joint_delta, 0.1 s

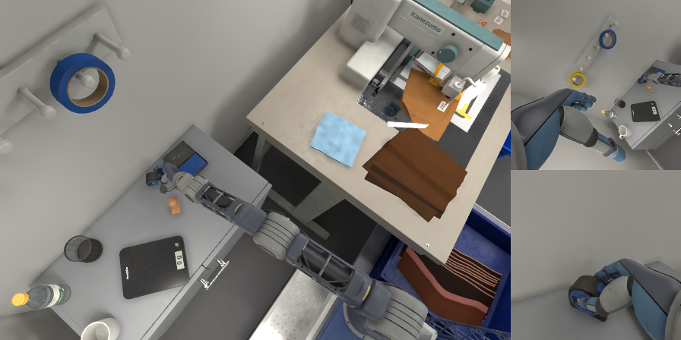R joints -4 85 -2 38 7 -2 58, 1030 -50 850, 51 56 -65, 74 -67 1, 26, tips 13 19 105, 16 58 105, 4 58 105, -11 57 102. L joints 9 8 -10 34 13 102 -12, 567 197 1539, 0 0 -100, -100 0 0, 81, tips 13 10 103, 18 -89 104, 3 -89 105, -11 -90 102. Torso joints 572. Camera 605 51 1895, 14 -32 -94, -78 -61 9

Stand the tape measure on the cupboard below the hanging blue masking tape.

R497500491498503507502487t500499500i500501500m500501500r500501500
